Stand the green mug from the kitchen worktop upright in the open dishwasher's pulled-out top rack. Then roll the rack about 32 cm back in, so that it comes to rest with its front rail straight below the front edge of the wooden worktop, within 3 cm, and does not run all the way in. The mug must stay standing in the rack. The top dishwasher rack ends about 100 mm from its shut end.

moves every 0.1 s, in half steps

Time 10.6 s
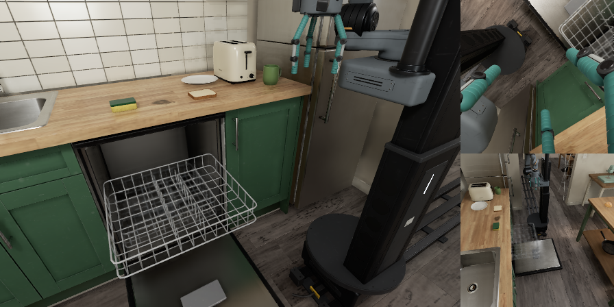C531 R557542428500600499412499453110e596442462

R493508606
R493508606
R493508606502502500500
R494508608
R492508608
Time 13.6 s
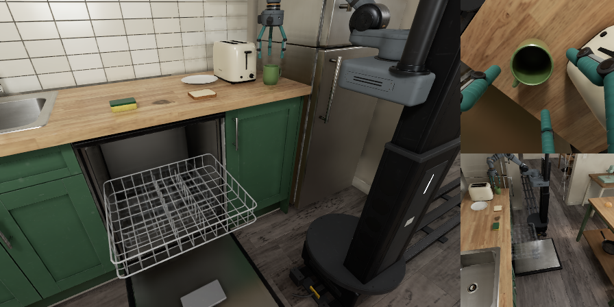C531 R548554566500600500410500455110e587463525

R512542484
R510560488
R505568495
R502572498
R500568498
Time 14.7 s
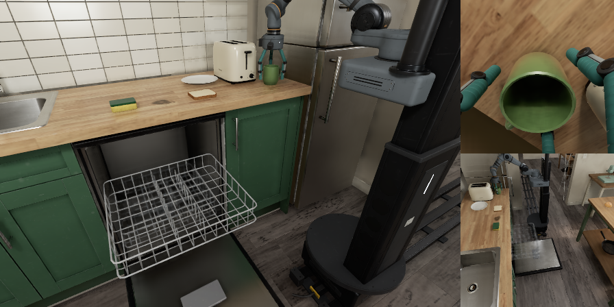C531 R550579564500600500410500456110e583470530

R500500500500502500460
R500500500500502500460
R500500500500500500460
R500500500500500500460
R500500500500500500460
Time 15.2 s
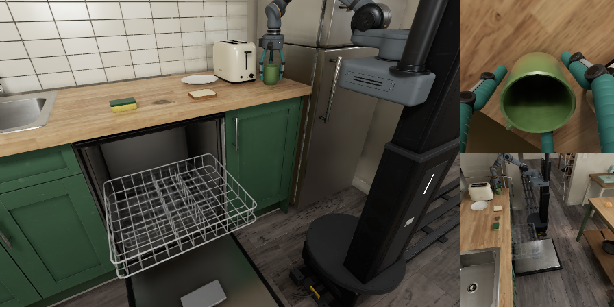C531 R550579564500600500410500456088e583470530

R500500500500500500460
R500500500500500500490
R500500500500500500490
R500500500500500500490
hold
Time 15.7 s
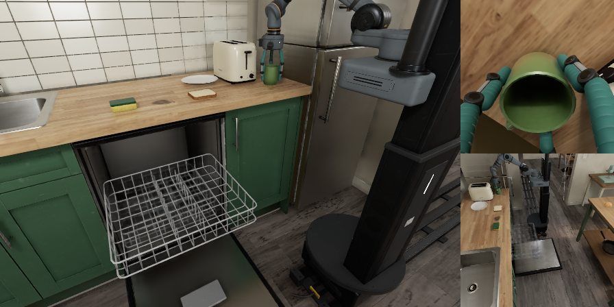C531 R550579564500600500410500456081e583470530

hold
hold
R502474498
R506450489
R517440467
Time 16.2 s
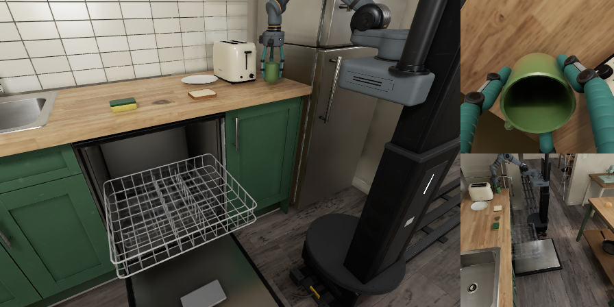C531 R550574563500600500410500456080e585467528

R528442445
R530452443
R527468452
R516484473
R505494491
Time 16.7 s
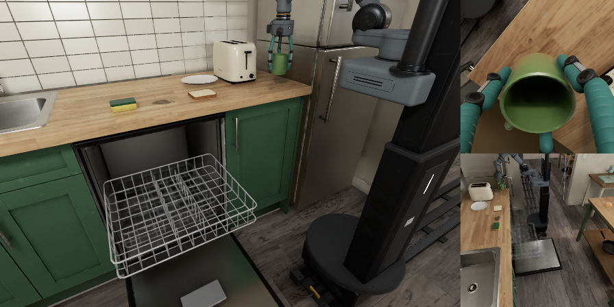C531 R557563551500600500410500456080e593456518

hold
hold
hold
B500500506
B500501516
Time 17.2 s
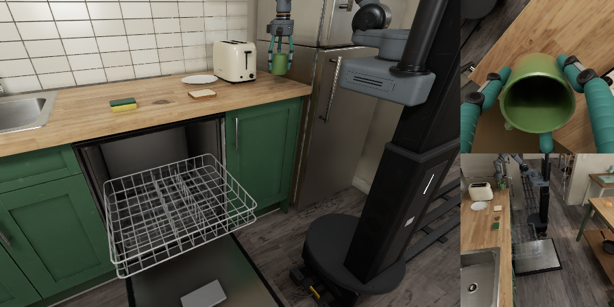C531 R557563550500600500410500456080e593456518

B500503528
B500504538
B500504548
B500504557
B501505564
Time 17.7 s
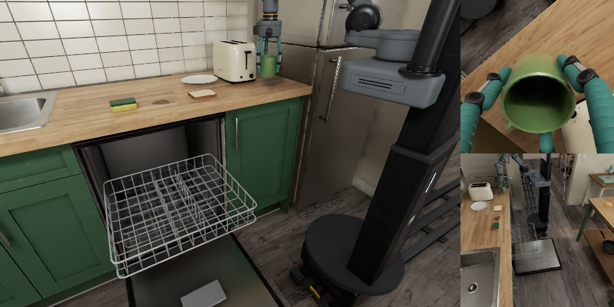C531 R538563534500600500418500442080e579456507

B501506570
B501507574
R500498498 B502507576
B503506577
B503506576
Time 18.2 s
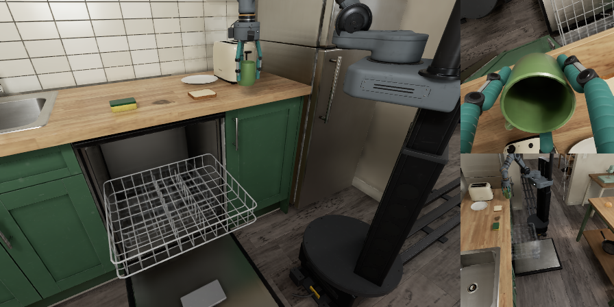C531 R512563499500600500438500422080e559456485

B502506573
B503505569
B503504563
B502504555
B502503546
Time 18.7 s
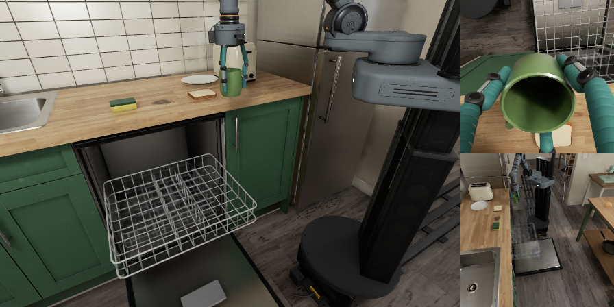C531 R498563463500600500460500408080e546456461

B503503537
B502502526
B501501515
hold
hold
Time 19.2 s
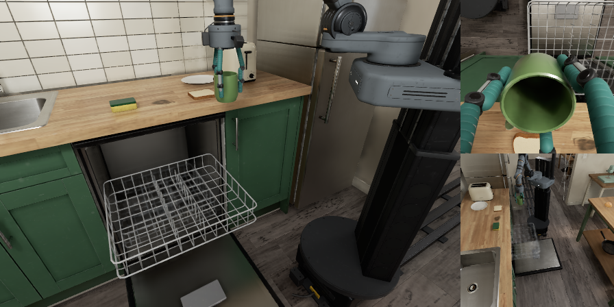C531 R495563450500600500468500405080e543456453

hold
hold
hold
R500502500
R500512500e500514500
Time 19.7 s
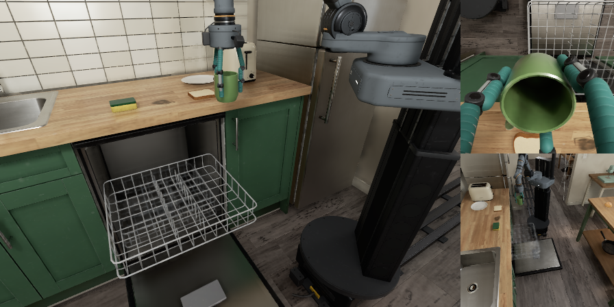C531 R495563451500600500468500405080e543456453

R500528500e502530500
R500540500e502540500
R500538500e502540500
R502528500e504532499
hold
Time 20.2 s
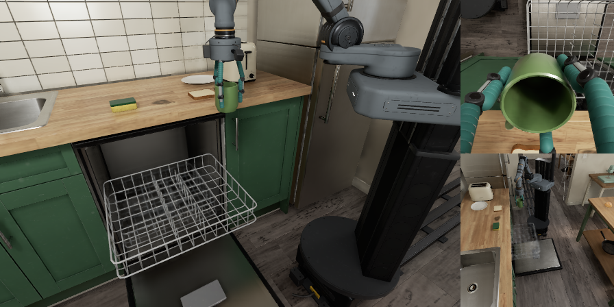C531 R495573451500600500468500405080e543466453

R500500500
hold
hold
hold
R499528490500490500500
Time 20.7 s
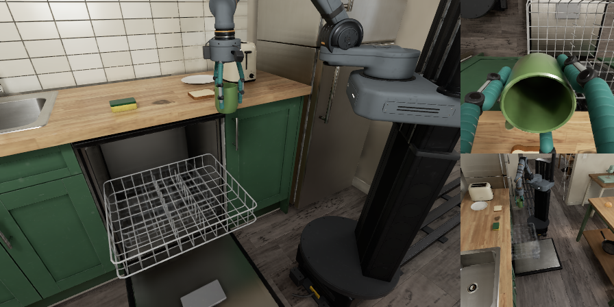C531 R495573451500600500468500405080e543466453

R495560481500480500500
R490584473500474500500
R489594467500470500500
R489600465500468502500
R489598467500466502500
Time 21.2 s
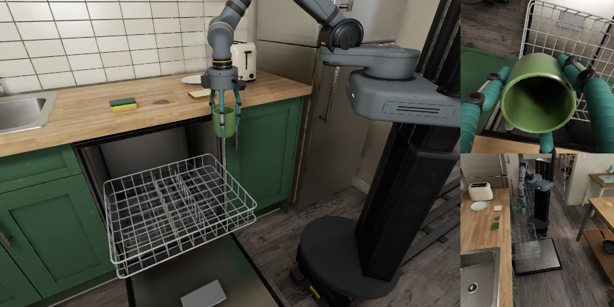C531 R492596444501600500492500400080e531478448

R489598467500466502500
R489598467498468502500
R489600467498468502500
R489600467500466502500
R487598468500466502500
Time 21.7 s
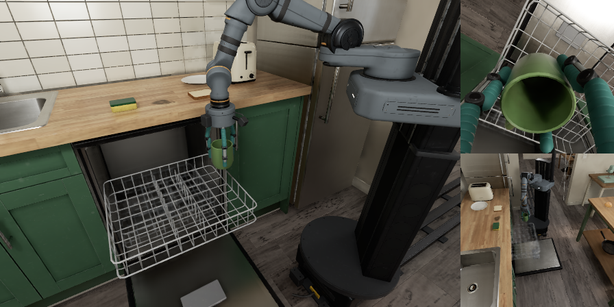C531 R490624435501600500524500403080e518499440

R487598468500468502500
R490600471500472502500
R491600477498478502500
R494600487498484502500
R497598492
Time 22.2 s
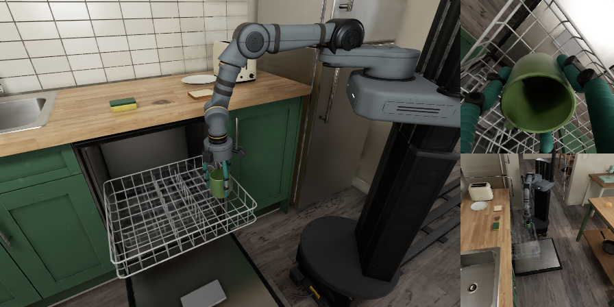C531 R487653428501600500546500411080e513526433

R497594496500498502500
R498588498
R498570500
R498550502
R498534502
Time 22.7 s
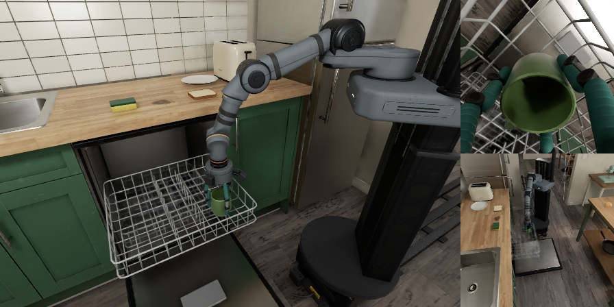C531 R487674427500600500547500412080e516550433

R498524500
R498512498
hold
hold
hold
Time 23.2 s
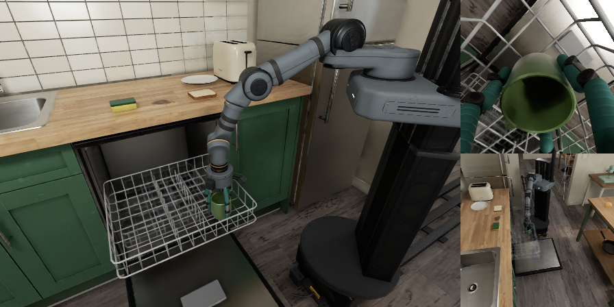C531 R487678427500600500547500412080e518554432

R500500500500500500524
hold
hold
hold
hold
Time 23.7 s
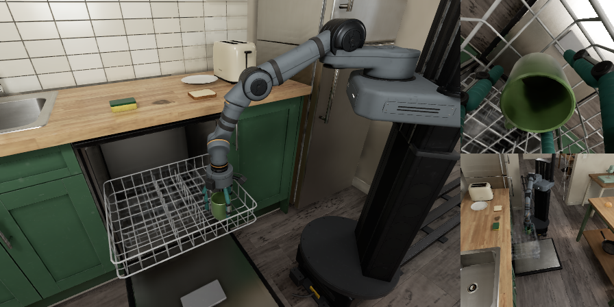C531 R487678427500600500547500412105e518554432

hold
hold
hold
R500472500
R500440500
R502416498
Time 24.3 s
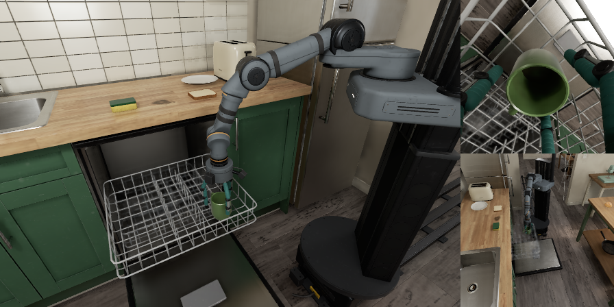C531 R487669427499600500547500412104e515546432

R511412490502500500500
R527440466511500504500
R546474441517498508500e531468421
R557496423522498509500e561498408
R563504422524500511500
